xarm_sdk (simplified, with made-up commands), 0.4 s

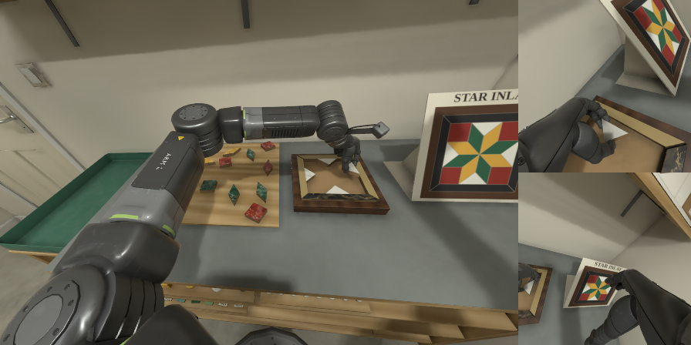R 600 -117 1229, 0 0 -100, 100 0 0, 96, tips 15 -12 123, 21 106 124, 4 106 125, -13 107 122, -28 104 102. L 640 93 908, -2 -21 -98, -100 7 0, 30, tips 15 -25 124, 25 -73 125, 6 -68 124, -10 -42 57, -22 -41 52. Base. Head 36 35. Camera 137 52 1289, 57 48 -66, 58 -81 -8
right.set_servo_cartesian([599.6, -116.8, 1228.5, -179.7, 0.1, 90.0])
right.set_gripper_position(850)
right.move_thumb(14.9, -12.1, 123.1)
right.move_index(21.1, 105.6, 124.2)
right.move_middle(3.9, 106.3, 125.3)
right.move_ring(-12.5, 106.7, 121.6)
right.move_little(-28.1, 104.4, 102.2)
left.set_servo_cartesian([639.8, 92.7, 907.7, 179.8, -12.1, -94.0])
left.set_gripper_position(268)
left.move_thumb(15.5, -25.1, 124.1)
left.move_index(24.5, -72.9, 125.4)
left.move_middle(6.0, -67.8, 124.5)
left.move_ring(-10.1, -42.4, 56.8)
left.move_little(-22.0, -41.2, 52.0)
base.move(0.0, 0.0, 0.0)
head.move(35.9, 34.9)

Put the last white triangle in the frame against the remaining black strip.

right.set_servo_cartesian([599.6, -116.6, 1228.5, -179.7, 0.1, 90.0])
left.set_servo_cartesian([638.3, 94.3, 905.2, 179.9, -11.8, -94.2])
left.set_gripper_position(134)
left.move_thumb(15.7, -31.2, 123.0)
left.move_index(23.4, -66.9, 124.4)
left.move_middle(6.5, -68.3, 125.2)
left.move_ring(-10.1, -42.8, 56.1)
left.move_little(-21.0, -40.6, 51.4)
